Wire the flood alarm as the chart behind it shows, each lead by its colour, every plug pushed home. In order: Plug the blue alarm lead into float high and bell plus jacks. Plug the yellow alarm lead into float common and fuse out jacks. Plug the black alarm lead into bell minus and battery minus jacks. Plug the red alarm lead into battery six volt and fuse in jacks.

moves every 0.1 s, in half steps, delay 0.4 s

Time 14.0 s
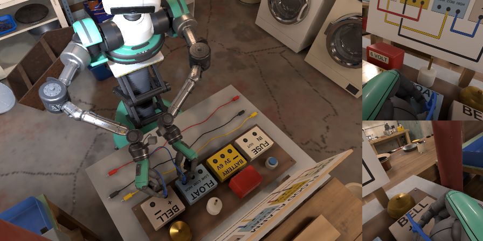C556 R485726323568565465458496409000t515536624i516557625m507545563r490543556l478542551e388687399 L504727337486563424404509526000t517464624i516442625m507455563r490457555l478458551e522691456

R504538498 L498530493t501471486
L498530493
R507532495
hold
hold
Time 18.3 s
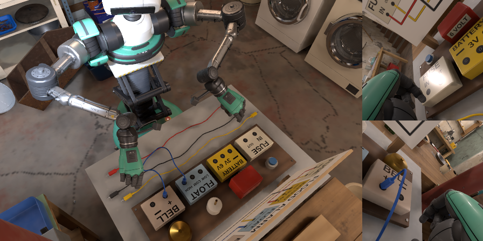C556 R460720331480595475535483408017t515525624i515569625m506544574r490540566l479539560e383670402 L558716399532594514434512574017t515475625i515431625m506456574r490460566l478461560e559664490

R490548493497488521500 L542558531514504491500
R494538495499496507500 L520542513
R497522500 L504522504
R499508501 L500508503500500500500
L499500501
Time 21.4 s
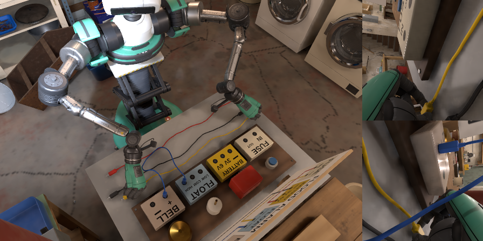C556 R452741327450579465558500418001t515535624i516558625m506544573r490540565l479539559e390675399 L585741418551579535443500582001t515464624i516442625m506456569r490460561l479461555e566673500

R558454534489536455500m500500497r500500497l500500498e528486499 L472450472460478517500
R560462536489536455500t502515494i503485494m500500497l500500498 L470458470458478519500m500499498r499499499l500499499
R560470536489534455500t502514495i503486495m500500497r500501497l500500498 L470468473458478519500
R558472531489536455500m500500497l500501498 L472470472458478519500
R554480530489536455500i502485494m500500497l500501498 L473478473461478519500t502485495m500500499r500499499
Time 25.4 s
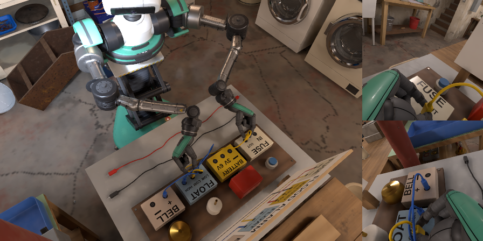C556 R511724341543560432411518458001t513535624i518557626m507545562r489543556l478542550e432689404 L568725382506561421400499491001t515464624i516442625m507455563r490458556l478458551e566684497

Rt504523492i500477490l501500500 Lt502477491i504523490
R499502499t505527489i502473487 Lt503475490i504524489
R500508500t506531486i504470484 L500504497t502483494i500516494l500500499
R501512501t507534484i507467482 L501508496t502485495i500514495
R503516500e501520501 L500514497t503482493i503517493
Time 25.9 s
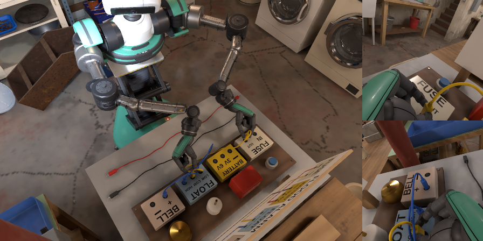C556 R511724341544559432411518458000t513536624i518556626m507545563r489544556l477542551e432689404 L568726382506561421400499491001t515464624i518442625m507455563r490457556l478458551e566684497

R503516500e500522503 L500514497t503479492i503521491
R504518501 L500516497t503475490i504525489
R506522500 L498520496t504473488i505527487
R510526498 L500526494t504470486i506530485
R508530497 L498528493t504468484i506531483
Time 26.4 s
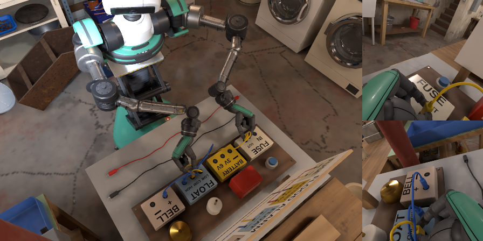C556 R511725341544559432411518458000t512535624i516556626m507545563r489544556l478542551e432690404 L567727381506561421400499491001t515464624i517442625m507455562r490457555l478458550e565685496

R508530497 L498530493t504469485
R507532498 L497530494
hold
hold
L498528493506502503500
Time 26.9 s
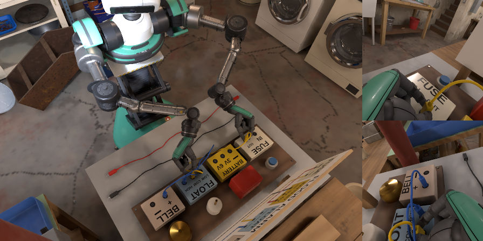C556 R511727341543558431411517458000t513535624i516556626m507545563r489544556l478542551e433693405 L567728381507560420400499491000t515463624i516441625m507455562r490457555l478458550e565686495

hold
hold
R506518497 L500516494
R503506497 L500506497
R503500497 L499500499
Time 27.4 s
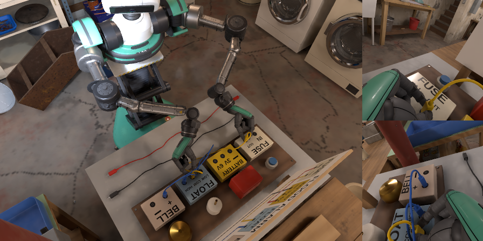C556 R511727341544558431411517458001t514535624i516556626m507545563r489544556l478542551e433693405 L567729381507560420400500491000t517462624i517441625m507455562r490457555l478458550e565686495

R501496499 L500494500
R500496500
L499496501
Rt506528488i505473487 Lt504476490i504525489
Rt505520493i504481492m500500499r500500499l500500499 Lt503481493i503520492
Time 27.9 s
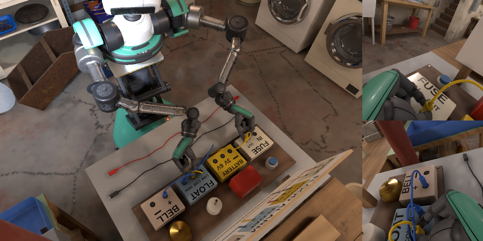C556 R511727341543559432411517458000t513535624i516556626m507545563r489544556l478542551e432693404 L567728381506561421400499491000t515463624i516441625m507455562r490457555l478458550e565686496

Rt505517495i503484494 Lt503484494i502516494
R499498499t503511496i498489495m500499502r500499501l500499501 L499498501t501494498i501506498
Rt503500499i493498498m500498507r500499503l501499503 L499500501t500500499i501500500
R499502499t504493500i498507499m499500508r501496508l501498505 Lt500501500i500499500
Rt505493501i498509500m499499508r500498506l501498508 Lt501502500i500499500
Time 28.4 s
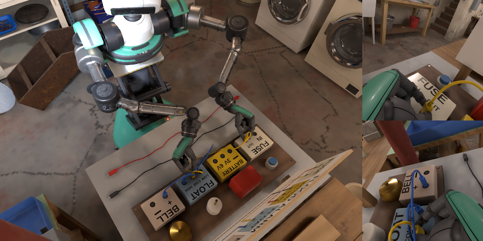C556 R511727341544560433411518458000t513536624i524556626m507545562r489543555l478542550e432693404 L567728381506562422400499491000t514463624i516441625m507455562r490457555l478458550e565685496

Rt504494501i498509500m500500505r500499504 Lt500502500i499499499
R499500501t502495500i498504500m500499504r500500502 Lt500506500i499496499m500500502r500501501l500501501
R492488512t501496500m500500502r500500502 L499492510t500506500i499495499r500503503l500501503
R485474522500498500500t500497500i500499500r500500502 L497482519i500496500m500501507r500501505l501503504
R476462529502492510500r500500502 L493470531506502497500i500499500m500501508r500501504l501502505
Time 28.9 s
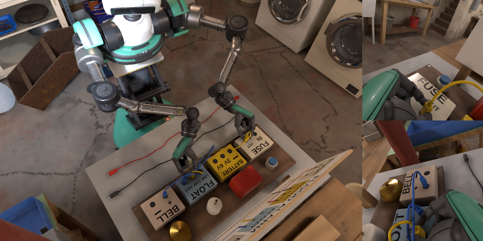C556 R511726341544559432411518458009t515530624i516564625m506544571r490540562l478539557e432692404 L567728381506562422400499491004t515465624i516438626m507455562r490457555l478458550e565685496

R469458531504482522500t499500500r500500502 L490464540513506495500r500501507l501501503
R464462524504474534500t499502500 L488464540522512490500m500499503r500501505
R463470517506468541500t499498500i500504500 L489470536532518486500t501504500i500498500m500500502r500500504l500500502
R461476507508464542500t499498500 L490478532537520483500r500500502l501501502e501464514
R459478503508464542500 L490484529539522481500l500500502
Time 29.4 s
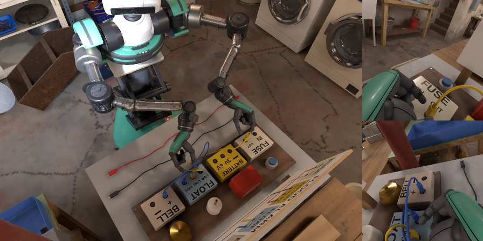C556 R507721346543562435412514455013t516526624i515565625m506543574r490540565l478539559e428691402 L566724386506564423400500492012t515471624i515433625m507456570r490459560l478461555e567684499

R456482498506464544500 L491486527539522484500m500500502l500500502
R456486495508464545500 L494488527539520484500
R451490491508464545500 L496492526537520483500
R450492487506464544500 L497496524537522483500
R447494484506466544500e448474501 L500498524539520481500
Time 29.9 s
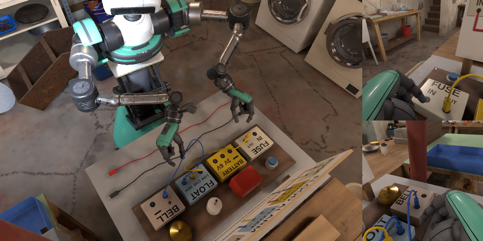C556 R497715350535580451429488431017t515525624i515569625m506543574r490540566l478539559e415684399 L564718396505582444402514511016t515475624i515432625m507456573r490460566l479461558e568676505

R445496483506466544500 L500498524539520481500
R442498480506464544500 L501500525539520484500
R440504477508464545500 L504504525539520484500
R437506475508464545500 L507506525537522483500
R436508472506464544500 L507508525537522483500
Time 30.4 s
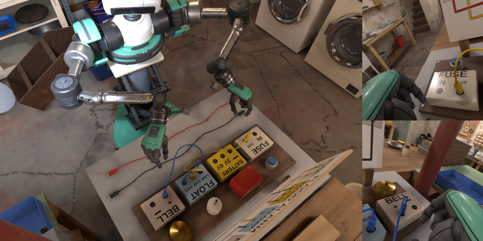C556 R483713347514593465463472412017t515525624i515569625m506543574r490540566l478539559e402678398 L563717403512596473409521535017t515475624i515431625m507456574r490460566l478461559e567671505

R435512470506464544500e451494509 L508512527537520483500
R432516471506466544500e455492511 L508516527537520483500
R431522469508466545500 L510520525537522483500
R432524468508464545500 L511522524537522483500
R432534468506464544500 L512532525537520483500
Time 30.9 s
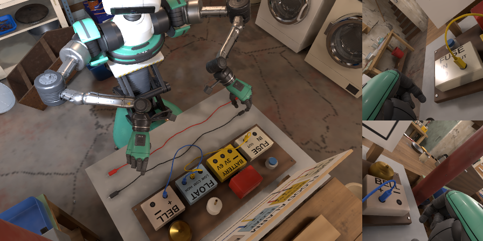C556 R466715341487595471505472404017t515525624i515569625m506543574r490540566l478539559e389675399 L565718411524597502421518558017t515475624i515431625m507456574r490460566l478461559e566668505

R436542469508466542500 L512538525537518483500
R445552474506468538500 L509544519532516486500
R458556478506474532500e485508505 L508546512524514489500
R471554487504484520500 L506542508513508495500
R487540494 L503532506
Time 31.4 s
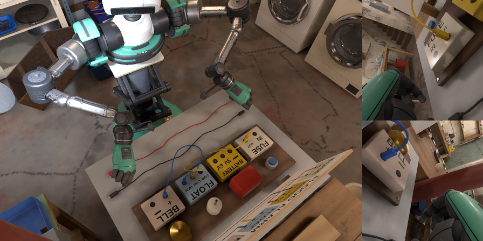C556 R447721333460586469543488410017t515525624i515569625m506543574r490540566l478539559e378675402 L569725419542587527436507576017t515475624i515431625m507456574r490460566l478461559e565667503

R494526497 L500518503500500500500
hold
R499500501
hold
hold
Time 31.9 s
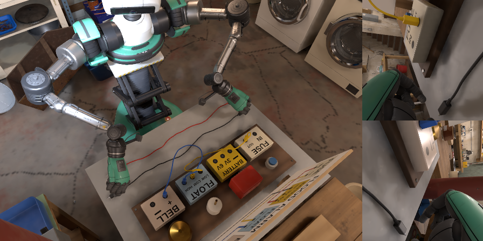C556 R439734329449579465557501418017t515525624i515569625m506543574r490540566l478539559e375678403 L571734422549579536442499582017t515475624i515431625m507456574r490460566l478461559e565669500

hold
R500498500
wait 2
R500508500 L501508501
R501518501499500501500 L501520501
R501532501 L503532503500500497500
R501538501t500503500i499498500 L501538501t500499500i500501500
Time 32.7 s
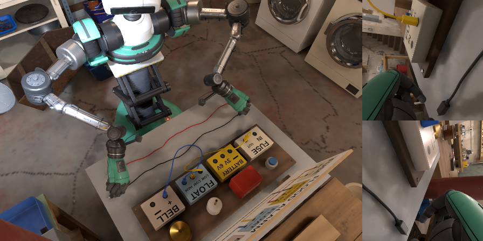C556 R439734329450579465557500418017t515525624i515569625m506543574r490540566l478539559e374679403 L571734421550579536442499582017t515475624i515431625m507456574r490460566l478461559e565669500

R499534501t500506500i500496500 L500534500t500497500i500504500
R500524500i500496500 L500524500
R500512500t500505500i500495500 L500512500i500504500
Rt500504500i500495500 Lt500498500i500504500
Rt500504500i500495500 Lt500497501i500504500
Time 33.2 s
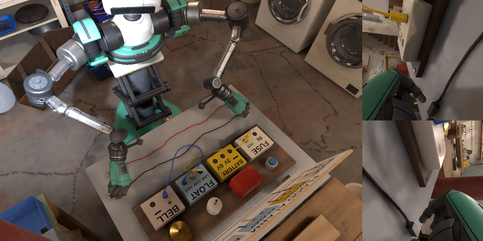C556 R439741329449578465557500418015t515526624i515568625m506543574r490540566l478539559e375681403 L571741422551578536442500582016t515475624i515432625m507456574r490460566l478461559e565671499

Rt500504500i500495500 Li501505500
Rt500504500i500495500 Lt501496500i501505500
Rt501504500i501494500 Lt501494500i501506500
Rt500501499i500497499 Li501507500
Rt501506498i501492497m500500499r500500499 Lt500495500i501508499
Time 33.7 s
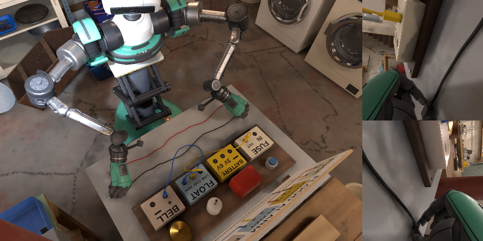C556 R439743329449578465557500418005t515533624i515562626m506543574r490540566l478539559e376682402 L571743422551578535442501582011t514472624i515436626m507456574r490460566l478461559e565673498

Rt501511496i502488495m500500497r500500497l501500497 Lt500495500i501509499
Ri502490497 Lt500499500
R500496500t501512496i502489496m500500497r500500497 L500498503t501491497i502514496m500500499r500500499
R501480501t502515495i503485495m500500497r500500497l501500498 L499484501t503480492i505524490m500500497r500500497l501499498
R504458501500502494500t502516495i503484494m500500497l501500498 L496462496497498503500t504470486i506530484e499480507
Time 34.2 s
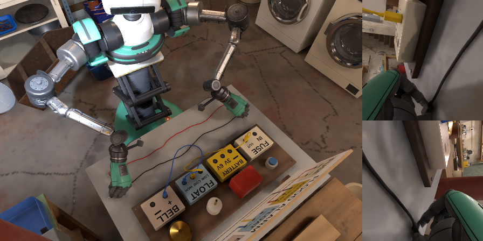C556 R439743329449578465557500418002t515535624i516559626m506543574r490540566l479539559e376682402 L571743421551578535442501582003t515466625i515440627m507456574r490460566l478461559e565673498

R510434501501506484500t502515495i502485494m500500497r500500497l500500498e493476505 L487438485486494506500t503475490i504523489m500500497r500500497l501499497e496472507
R516424501502512474500m500500497r500500497l500500498 L476428473475486512500t502483494i503516494m500500497r500500497
R525422499503518462500m500500497l500500498 L467428459465480517500m500500497r500500497l500500498
R530440500505524456500m500500497r500501497l500501498 L462440452458478519500m500500497r500500497l500500498
R532450497506524452500 L461450448456476519500t503485495m500500497r500500497l500500498
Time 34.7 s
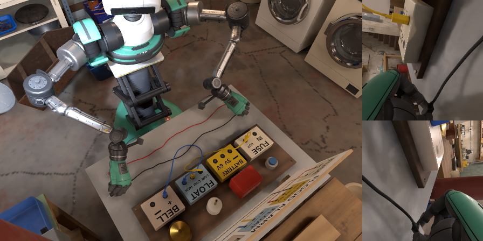C556 R440738329451580465556499417000t515536624i517558626m506544569r490540561l479539555e375681403 L571738421550580535441501581000t515465624i516443626m507456572r490460563l479460557e565671498

R534458496505524450500m500501497l500501499 L461460448456476519500
R531466496503524452500 L464468448457476520500t504485495i503518493m500500497r500499498l500499498
R531474496503524452500r500501499l500501499e500498500 L465472449456476519500
R531478493503524452500 L467480451454476520500m500500497r499499498l500499498
R531482493505524450500 L471484452454476520500m500499498r499499499
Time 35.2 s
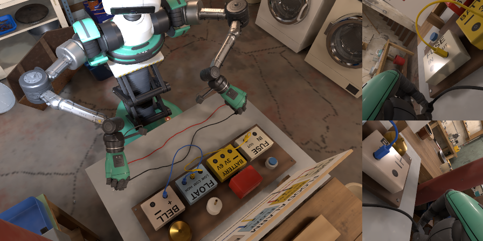C556 R448722329477594475537484409000t515536624i516558625m506544565r490541557l479540552e374677404 L561723409531594512426516566000t514464624i516442626m507456567r490460559l479460554e563667497

R531488493506522452500r499502499 L475488453456478519500i501517493l500499499
R529490492503522452500 L477490454456478519500r500498499
R526494489503524452500 L481494456454476520500t504484494
R526498486505524450500 L484498458454476520500
R528500485505524450500 L488502459456476519500
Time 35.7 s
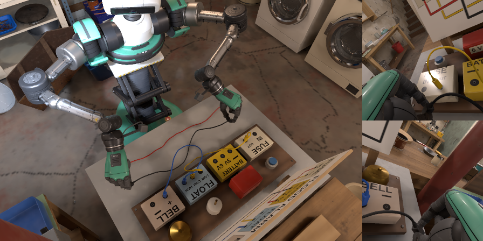C556 R458716328515597479508478403001t515536624i516558625m506545563r490542556l478541551e373678404 L552717394514597479411522540001t515465624i517443626m507455563r490459557l478459552e561669492

R526504483503524452500e506514497 L493504461456476519500
R525510482505524453500e510514495 L497510462454476520500
R525514479505522453500 L503514464457478520500
R523518478505520456500 L508518467461480519500
R520520475504516466500 L513518468469484513500
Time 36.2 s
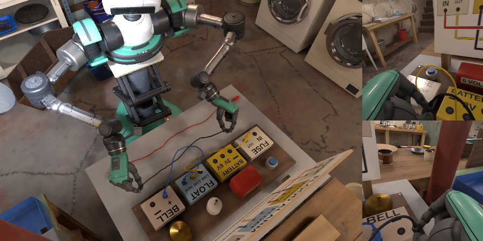C556 R466715324550583475478485404001t515536624i516558625m506545563r490543556l478541551e374682403 L547716382507583445402516512002t516465624i516443626m507455563r490457556l478458551e559674487

R519522474501510482500 L516522471483490506500
R516520479 L513518477
R509510490 L509512490
Lt501483494i503516494
hold
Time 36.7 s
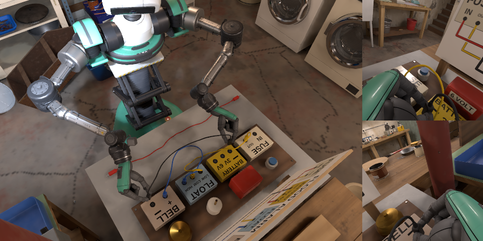C556 R473718318571562468459500409001t515536624i516558625m506545563r490543556l478541551e377688402 L549720372507562422400501491002t516465624i516443626m507455563r490457556l478458551e558682483

hold
L500498500
hold
hold
hold
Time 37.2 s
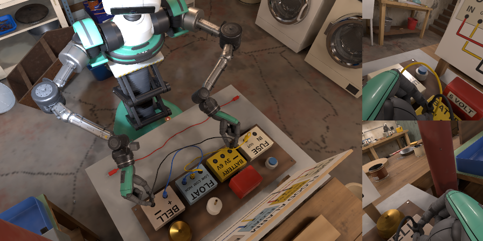C556 R475720315571561466458499409001t515536624i516558625m506545563r490543556l478541551e380689401 L550722369508562422400500491002t515465624i516443626m507455563r490457556l478458551e556684481

R500504500 L500500500501500501500
R500512500 L500504500503500503500
R500516500 L500508500503500503500
R500514500499500501500 L500510500504500501500
R499512501 L500510500
R499512501 L500510500
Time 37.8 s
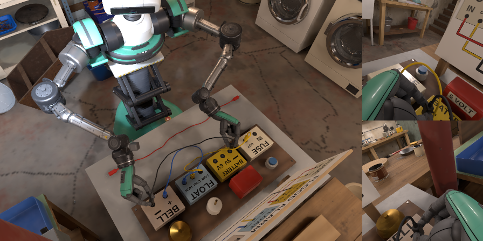C556 R475721315571561466458499409001t515536624i516558625m506545563r490543556l478541551e380690401 L550722369507562422400500491002t515465624i516443626m507455563r490457556l478458551e556684481

R499510501 L500510500t502484495i503518493
R500510500 L499510501
Rt503517494i503484494
Rt502515495i502486495l500501500
Rt502518493i503483493
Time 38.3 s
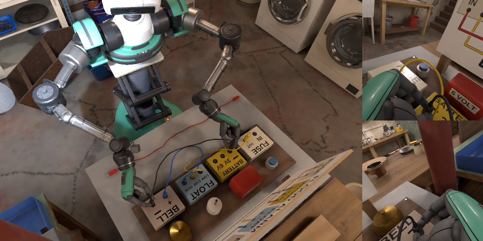C556 R475725315571562466458498409001t515536624i516558625m506545563r490543556l478541551e380691401 L550725369507564424400499491002t515465624i516443626m507455563r490457556l478458551e556685480

Rt501517494i502484494
Rt502522491i504480491 L501502499
R500506500t502524490i504476490 L501504499
R501508501t503527488i505473488 L504508498
R501510499t501524490i501476489e501496499 L504512498t502481493i502521491
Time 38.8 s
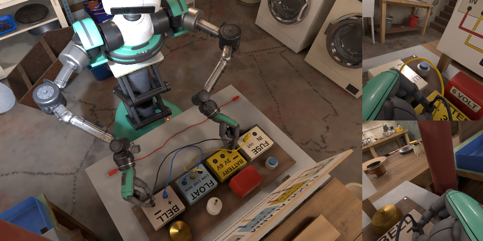C556 R474726315571562466458498409001t516536624i516558625m506545563r490543556l478542551e380692401 L550726369507564424400499491002t515465624i518443626m507455563r490457556l478458551e556685480

R501516499t502526488i503473486 L503516497t502477491i502524489e499500499
R504516498t503529486i505470484 L500520497t502474489i505527487
R504520498t503531485i505469484 L498516496t502471487i506530485
R504524498 L497522494t503469485i507533482
R504528498 L498526493t503468484i507534481
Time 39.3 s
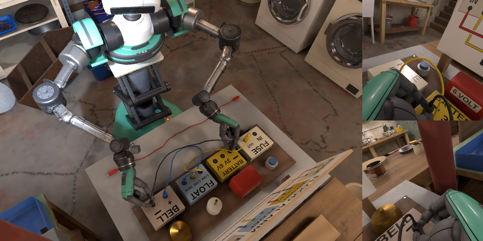C556 R474727316571562466458498409000t516537624i517558626m506545563r490543556l478542551e380692401 L551727369507564423400499491002t516465624i516443626m507455563r490457556l478458551e556686480

R506528497 L498530493
R504530498 L497534494
R506530497
R506530497 L498526493
Ri505468483
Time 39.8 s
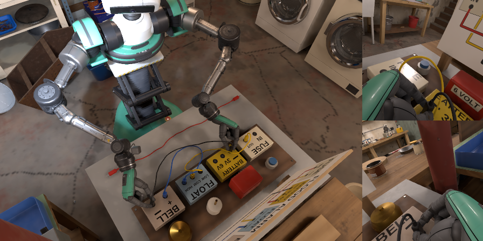C556 R475728316571561465458498409000t516537623i517558626m506545563r490543556l478542551e381692401 L550729369507563423400500490000t517464624i516443626m507455563r490457556l478458551e555686479

hold
R506526497 L498524493
R504516498 L498514496
R501504499 L497504497
R501498499 L499496499
R500494500 L497492500
R499494501
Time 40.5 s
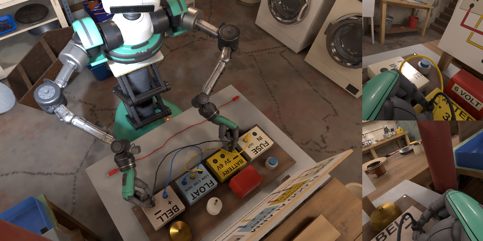C556 R475729316572560465458497409000t517538623i517559626m506545563r490543556l478542551e381693401 L550729369508563422400500490000t517464624i516443626m507455563r490457556l478458551e555687479

Rt504527487i505471485 L499494501t503471487i506532484m500500499
Rt503520492i503478490m500501499l500500499 L499494501t504469486i507533482
Rt502515495i502483494 Lt504468485i507535481
Rt502513496i501486495
R500496500t500505499i499494498m500499501l500500501 L499496501t503476490i505526487m500500502r500501502l501501501
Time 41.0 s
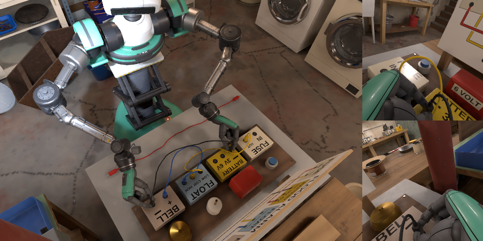C556 R475728316571562466458498409000t515537623i517558626m506545563r490543556l478542551e380692401 L550728369507564424400499491000t515464624i516443626m507455563r490457556l478458551e556686480

Rt500500499i500500499m500499501 L499498501t502494497i502507496m500501507r500501504l500501503
Rt501500500i500501500 Lt501506500i499494499m499501507r500503507l501503506
Rt500499500i499502500 Lt501508501i499492500m499501509r500502508l501502507
Rt501499500i500502500 Lt501508501i499492500r500501505
R499500501t501495499i500505499m500500502r500499501l501500501 L499500504t500505501i499495500m500501504r500500502l500500502
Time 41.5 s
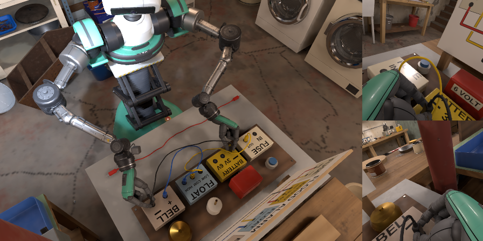C556 R475728316571562466458498409001t515536624i517559626m506545562r490543556l477542550e380692401 L550728369507564424400499491000t514464624i516443626m507455563r490457556l478458551e556685480

R489490506t500494500i499504500m500498504r500500503l501499503 L499490513t500501500i500499500r500500501l500500501
R479476514500500503500t500495500i499503500m500499507r500499504l501498505 L496478526501502499500m500500501
R467462524499494510500m500500504r500498507l501499503 L492464541510506495500i500501500
R463458531498488523500m500500502l501498505 L490456550519512491500
R462460533497482536500m500500502r500500503l501498503 L490456553532518486500
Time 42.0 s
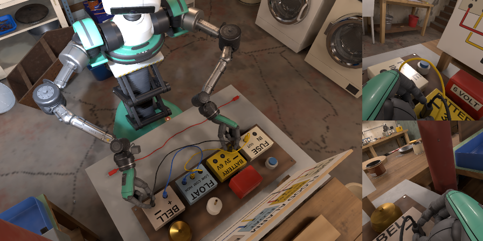C556 R474727316571562466458498409006t515533624i516562625m506545563r490543556l477542551e380692401 L550728369507564424400499491012t515472624i515434625m506456574r490460565l479461559e556685480

R468468535498478544500t500497501i499503500r500500502l501499503 L492466553540522483500t500503500i500497500
R470476535497476548500t500496501m500500502r500500502e481466509 L495474553544524481500
R472482534495476550500m500500502l500500501 L501478555544526481500
R472486534495476550500i500501500m500500502r500499501 L505482556543526480500
R472490537497476548500m500500502 L508486559544524478500
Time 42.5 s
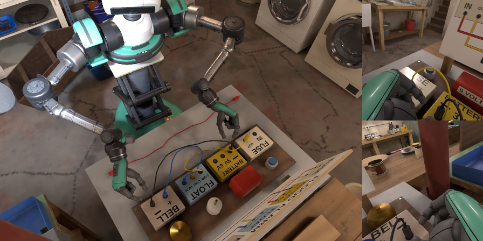C556 R466719322564571470466492407011t515528624i516566626m506543569r490541564l478539558e372687404 L548719380505573432400506499012t515472624i515435625m506457575r490460566l479461560e560679487

R472494537497476548500m500500502 L511492562546524480500
R472498534495476550500m500500502 L513494563546526480500
R472502534495476550500 L519500569544526481500
R470504535497476548500 L522504571544524481500
R468506535497476548500 L525508574543524480500
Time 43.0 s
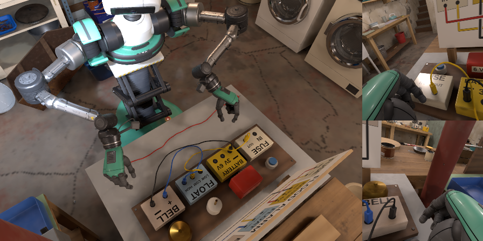C556 R458716331533592478493479402016t515525625i515569626m507543572r490540566l478539559e367681406 L549715395509592463406520526016t515475624i516432625m506456575r490460566l479461560e563671495

R466510534497476548500 L526512575544526478500
R466518534497476548500e492490506 L530520576546526480500e509494543
R466524534495476550500 L532526578546524480500e509494546
R465532533495476550500 L533536579543524480500
R466542531497476548500 L533548576543524480500
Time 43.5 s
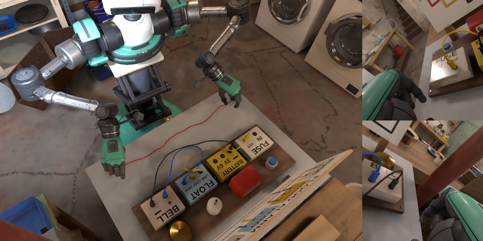C556 R449716341496597478523479405017t515525625i515569626m507543574r490540566l478539559e365678408 L554715414522598497419520554016t515475624i516432625m506456575r490460566l479461560e566667505

R471550525498480544500 L530556562539522481500
R480554519497482536500 L523564548532518486500
R486552512498490520500 L514558529518510492500
R492544506499496507500 L506544514
R497524503 L502524504
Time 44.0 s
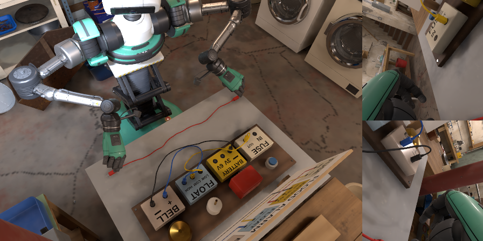C556 R438723349461587469550492414017t515525625i515569626m507543574r490540566l478539559e363678409 L564723436542587526437508577016t515475624i516432625m506456575r490460566l479461560e569668517

hold
hold
hold
R500508500 L497506500
R500518500 L497516500
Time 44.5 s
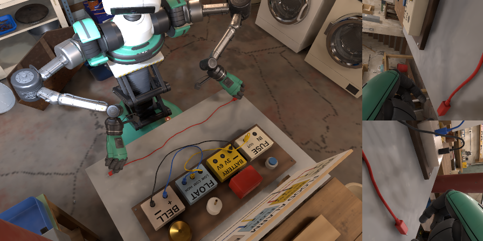C556 R434734352450579465558500418017t515525625i515569626m507543574r490540566l478539559e363681409 L568735443551579534444500583016t515475624i516432625m506456575r490460566l479461560e570672519

R501530501 L497528500501500499500
R501534501t500504500i500496500e507502495 L500532500501498499500t500497500i500503500
R501532501t500507500i500494500 L500530500t500495500i500505500
R500522500i500494500 L500522500t500495500
R499512501t500506500i500494500 L500510500t500495500i500505500
R499504501t500506500i501494500 Lt500496500i500505500
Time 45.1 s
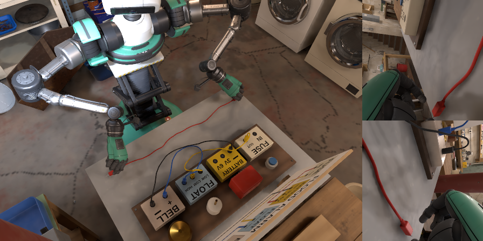C556 R435738352450579465558500418017t515525625i515569626m507543574r490540566l478539559e363682408 L567738443551579535443500583016t515475624i516432625m506456575r490460566l479461560e570673518

Rt500506500i501494500 Lt500496500i500505500
Rt500506500i501494500 Lt500496500i500505500
Rt500504498i500495498 Lt500496500i501506500
Rt501509496i501490496m500500498r500500498l501500499 Lt500498499i500503499
Rt501514495i502487495m500500497r500500497l501500497 Lt501493498i502508497m500500498r500499499l500500499
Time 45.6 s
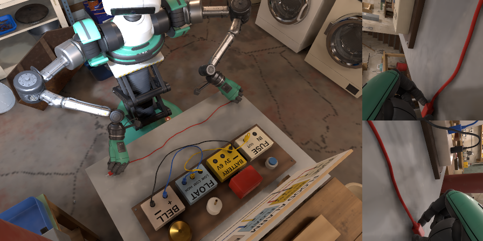C556 R435743352450579465558500418004t515533625i515561626m507543574r490540566l478539559e364683408 L567743443551579535443500582007t515468624i516438626m506456575r490460566l479461560e570675516

Rt501509497i501492497m500500497 Lt501487496i502513495m500500497r500500497l501500497
Rt501507498i501494498m500500497r500500497l501500497 Lt501485495i502513495m500500497
Rm500500497r500500497l501501498 Lt501485495i502514495m500500497r500500497
Rm500500497l500501498 L499500501m500500497r500500497l501500497
Rm500500497r500501498l500501498 Lm500500497
